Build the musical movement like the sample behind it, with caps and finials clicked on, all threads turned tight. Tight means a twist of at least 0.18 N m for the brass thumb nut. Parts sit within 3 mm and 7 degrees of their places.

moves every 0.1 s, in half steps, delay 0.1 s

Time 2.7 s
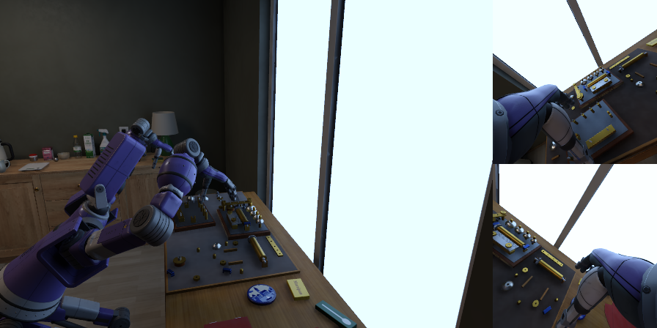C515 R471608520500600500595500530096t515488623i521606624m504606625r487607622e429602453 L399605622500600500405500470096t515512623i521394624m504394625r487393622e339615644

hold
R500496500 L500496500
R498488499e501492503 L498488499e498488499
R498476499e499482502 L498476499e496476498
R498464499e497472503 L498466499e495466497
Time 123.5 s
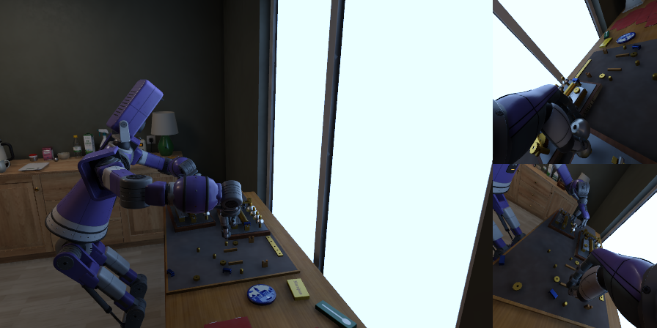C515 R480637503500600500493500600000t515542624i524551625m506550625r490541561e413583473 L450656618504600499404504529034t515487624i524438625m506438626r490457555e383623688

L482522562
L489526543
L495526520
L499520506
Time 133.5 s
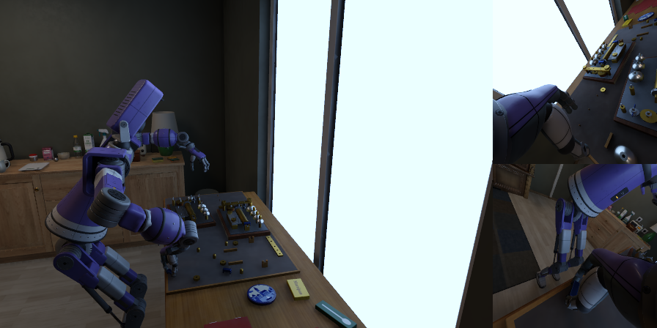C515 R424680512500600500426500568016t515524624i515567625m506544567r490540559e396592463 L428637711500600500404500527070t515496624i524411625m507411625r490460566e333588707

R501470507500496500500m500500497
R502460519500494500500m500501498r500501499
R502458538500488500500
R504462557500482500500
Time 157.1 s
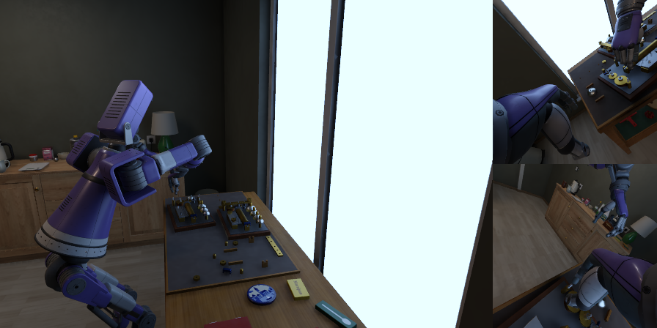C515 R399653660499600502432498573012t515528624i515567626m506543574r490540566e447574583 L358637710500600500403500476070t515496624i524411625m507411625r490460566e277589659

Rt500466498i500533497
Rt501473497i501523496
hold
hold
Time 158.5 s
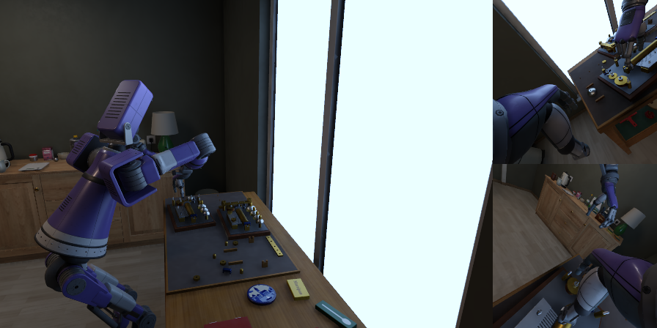C515 R408654653499600503443498582049t516502625i515588623m506543574r490540566e451571577 L358637710500600500403500476070t515496624i524411625m507411625r490460566e277589659

R579504439498536499500t500510487i501489486e537480434
R578504441499536502500t500511485i501489491e544502423
R580504440499538502500t501510488i501492496e549522413
R580504442498536499500t501510493i500497499
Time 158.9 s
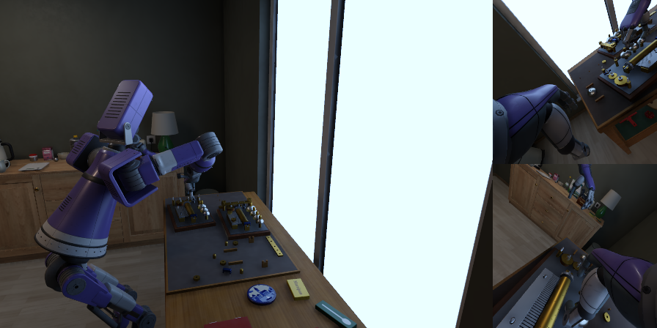C515 R426654640499600502467498594029t516514610i516574608m506543574r490540566e460567562 L358637710500600500403500476070t515496624i524411625m507411625r490460566e277588659

R579502444498536499500t500503498i500498500
R580504442498536499500t500504499e529530412
R577504443500534500500t500499500i501498500e523534412
R580504440500536500500t501500500i500499500
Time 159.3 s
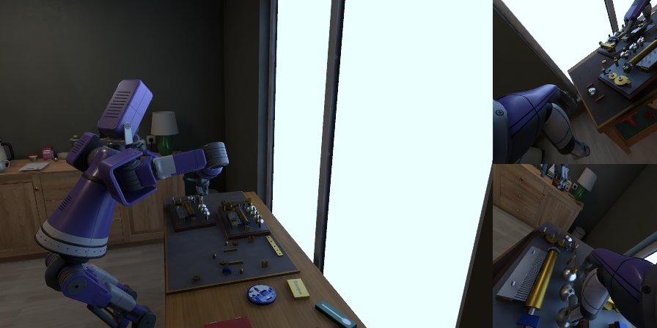C515 R443655628500600502494498600022t516521606i517571608m506543574r490540566e468573542 L358637710500600500403500476070t515496624i524411625m507411625r490460566e277588659

R580504440498536499500t500499500
R580502442498536499500t500503499i500497499m500500499r500500499
R580504440498536499500t500501500i500499500m499500500r500499500
R580502442498536499500t500502500i500501500m500500501r500499500
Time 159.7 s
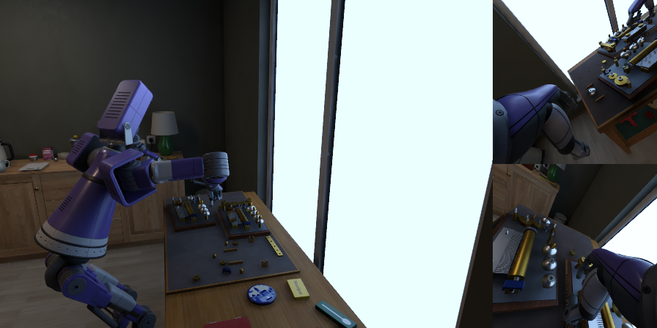C515 R460656615500600501521499598020t517522606i517569607m506543574r490540566e470578525 L358637710500600500403500476070t515496624i524411625m507411625r490460566e277588659

R580502442500536500500m500500501
R580504442500536500500
R580504440498536499500r500501500
R580502442498536499500
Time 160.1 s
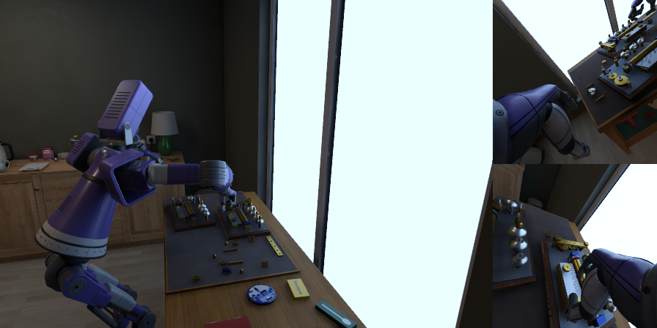C515 R478656602500600501547499588019t517523606i517571608m506543575r490540566e469581510 L358637710500600500403500476070t515496624i524411625m507411625r490460566e277588659

R580502442500536500500
R580504442500536500500
R577506443498536499500
R580508442498536499500e493502481
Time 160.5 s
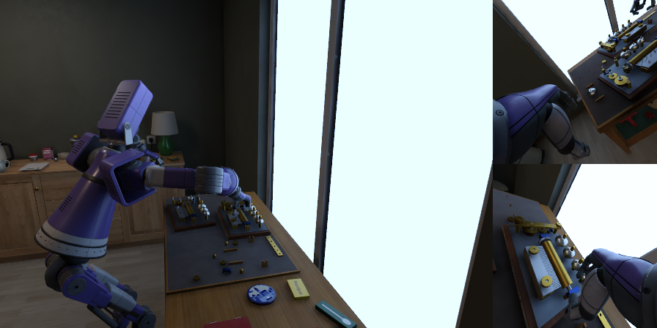C515 R495657589500600501569499572019t517523606i517571608m506543575r490540566e466584501 L358637710500600500403500476070t515496624i524411625m507411625r490460566e277589659

R577516443500536500500e496500489
R575526447500534500500
R576538445500534500500
R573544448500532500500
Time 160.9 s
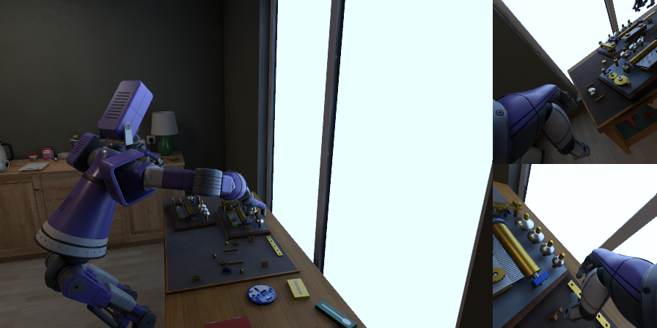C515 R512662577500600500586500552019t517523606i517571608m506543575r490540566e465585498 L358637710500600500403500476070t515496624i524411625m507411625r490460566e277589659

R570552449498532499500
R563552454499528497500
R551550462501522498500
R536542475500516500500
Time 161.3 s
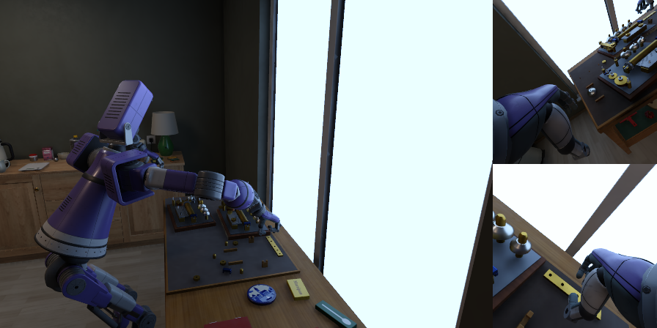C515 R527673566500600500595500531019t517523606i517571608m506543575r490541566e466589501 L358637710500600500403500476070t515496624i524411625m507411625r490460566e277589659

R520530485498510499500
R510520493498506499500
R503510497
hold
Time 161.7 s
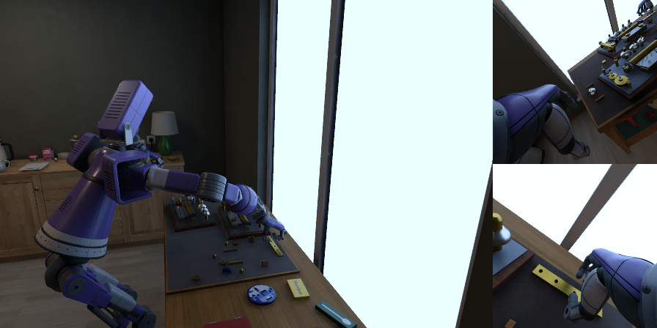C515 R531679563500600500597500524019t517523606i517571608m506543575r490540566e467592505 L358637710500600500403500476070t515496624i524411625m507411625r490460566e277589659

hold
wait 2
R500508500
R499516502503500499500
R499524502
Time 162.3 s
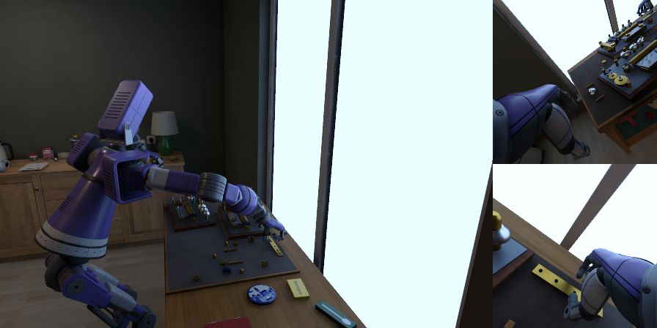C515 R531680563500600499597500524019t517523606i517571608m506543575r490541566e467593505 L358637710500600500403500476070t515496624i524411625m507411625r490460566e277589659

R499528502
R499526502
R501516503
R500506500
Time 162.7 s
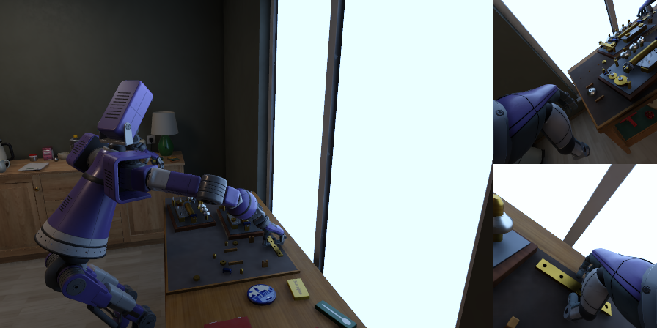C515 R531685563500600501597500524019t517523606i517571608m506543575r490540566e468595507 L358637710500600500403500476070t515496624i524411625m507411625r490460566e277589659

hold
hold
Rt500502500i500498500
Rt501505500i501495500
hold
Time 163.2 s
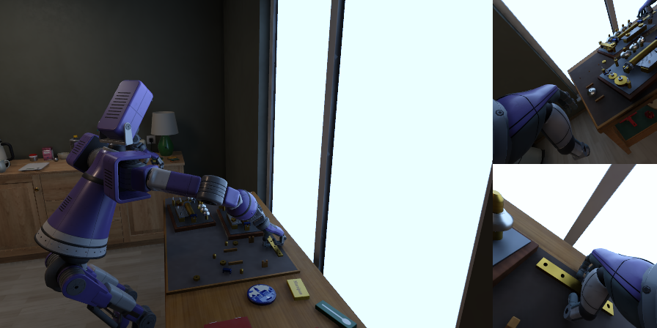C515 R531686563500600501597499524019t517523606i517571607m506543575r490540566e468596507 L358637710500600500403500476070t515496624i524411625m507411625r490460566e277589659

Ri500496500
Ri500496500
Rt500501500i500496500
Rt500502500i501496500
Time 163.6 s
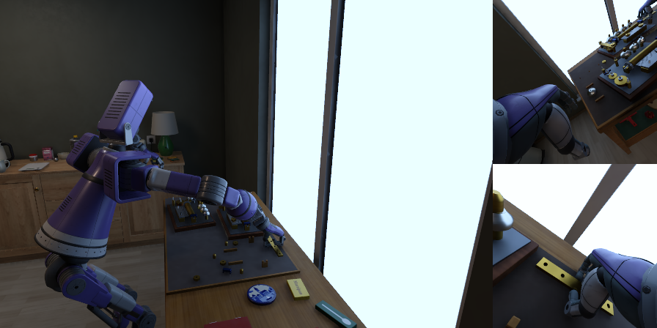C515 R531686563500600501597500524012t518528606i517565607m506543575r490540566e468596507 L358637710500600500403500476070t515496624i524411625m507411625r490460566e277589659

Rt500503500i500500501
Rt500499500
Rt500504498i500496498m500500498r500500499
Rt501508497i502491496m500500497r500500497
Rt501511495i502489494m500500497
Ri502490495m500500497r500500497
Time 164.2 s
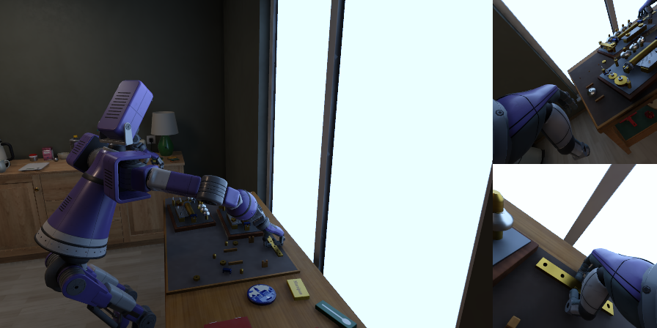C515 R531686563500600501597500524008t518530606i518563607m506543572r490541564e468596507 L358637710500600500403500476070t515496624i524411625m507411625r490460566e277589659

Rt501511496i502488495m500500497r500500497
Rm500500497
Rt501511495m500500497r500500497
Rm500500497r500500497
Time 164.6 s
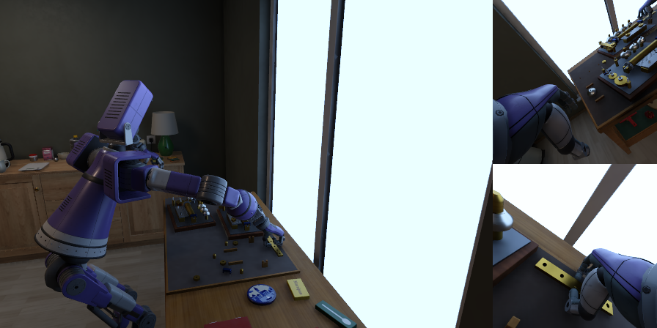C515 R531686563500600501597499524008t518530607i519562608m506543569r490541561e468596507 L358637710500600500403500476070t515496624i524411625m507411625r490460566e277589659

R500500500
R500492500m500500497r500501497
R500480500
R498460504500498500500
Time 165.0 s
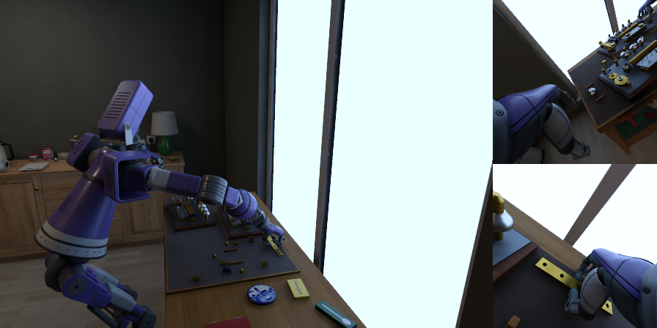C515 R531685563500600500597500524008t518530607i519563608m506543565r490541557e468596507 L358637710500600500403500476070t515496624i524411625m507411625r490460566e277589659

R491444509500496500500i501488493m500501498r500501499
R480428519500492500500
R470420528500488500500
R457422542500482500500
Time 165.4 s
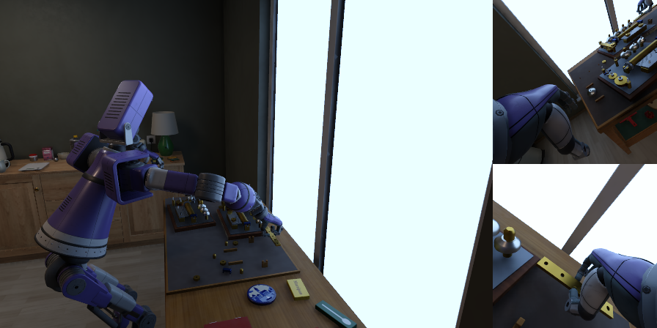C515 R528672566501600501596499529008t519530607i518563608m506544563r490542556e467591502 L358637710500600500403500476070t515496624i524411625m507411625r490460566e277589659

R445434552499478502500
R437450559499474502500e501480503
R430466565500472500500e504482511
R426484569500470500500e506490516
